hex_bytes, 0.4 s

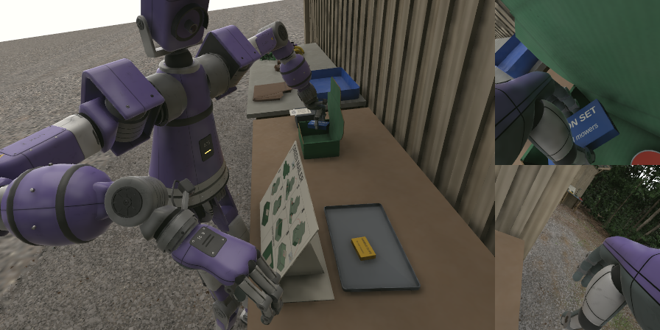R -41 398 267, 27 95 -15, 84 -31 -45, 46, tips 15 17 124, 21 78 126, 4 78 125, -13 78 121. L 270 654 1345, 0 100 -1, -54 0 -84, 45, tips 15 -14 125, 21 -74 125, 4 -75 126, -12 -75 122. Base. Camera 1532, -7 53 84, 99 13 0

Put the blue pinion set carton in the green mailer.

800800800800800800853800800800800800800800800800800800800808806AD5800800800B05800800800800800800800800800800800800800800800
